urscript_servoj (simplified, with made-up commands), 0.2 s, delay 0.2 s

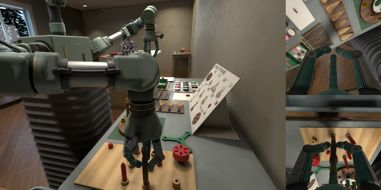R joints 91 53 -97 89 -120 101 34, 531 -355 102, 0 0 -100, -87 50 0, 18, tips 0 -17 146, 14 9 146, -15 9 146. L joints 126 55 -103 108 -108 124 -80, 423 295 322, 0 0 -100, -1 -100 0, 14, tips 0 15 147, 13 -8 147, -13 -8 147. Torso joints 384. Base. Camera 614 -660 401, -24 91 -33, 97 24 -4
right: servoj([1.5901, 0.9270, -1.6923, 1.5450, -2.1012, 1.7582, 0.5946])
right: rq_move(222)
right: set_thumb([0.000, -0.017, 0.146])
right: set_index([0.014, 0.009, 0.146])
right: set_middle([-0.015, 0.009, 0.146])
left: servoj([2.1975, 0.9576, -1.7900, 1.8925, -1.8906, 2.1580, -1.3950])
left: rq_move(229)
left: set_thumb([0.000, 0.015, 0.147])
left: set_index([0.013, -0.008, 0.147])
left: set_middle([-0.013, -0.008, 0.147])
set_torso([0.384])
set_base([0.000, 0.000, 0.0000])

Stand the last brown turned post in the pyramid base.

right: rq_move(255)
right: set_thumb([0.000, -0.008, 0.143])
right: set_index([0.002, 0.002, 0.141])
right: set_middle([-0.004, 0.002, 0.141])
left: set_index([0.013, -0.008, 0.146])
left: set_middle([-0.013, -0.008, 0.146])
set_base([0.000, 0.000, -0.0002])
